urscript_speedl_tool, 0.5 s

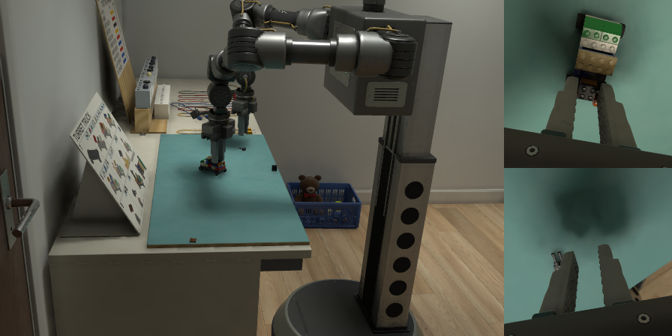R -7 600 1899, 0 100 0, 42 1 91, 21. L -81 605 1624, 0 100 0, 60 0 80, 20. Base. Camera 668, 2 36 93, 100 -4 0

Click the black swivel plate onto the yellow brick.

speedl(in_tool([0.000, 0.000, 0.000, 0.00, 0.00, 0.00]), a=5) # right
rq_move(205) # right
speedl(in_tool([-0.006, 0.001, -0.015, 0.00, 0.00, 0.00]), a=5) # left
rq_move(208) # left
set_base([0.000, 0.000, 0.000])
